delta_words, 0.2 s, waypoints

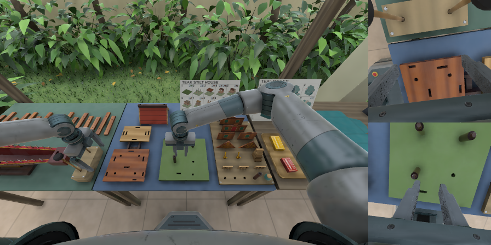R -15 643 324, 0 100 1, 100 0 0, 38. L -458 651 312, 0 100 0, 0 0 100, 128. Base. Head 0 50. Camera 1550, 0 77 64, 100 0 0

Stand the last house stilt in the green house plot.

R right 65 up 7 near 13 tipaway 0 L right 0 tipaway 0 B500500500
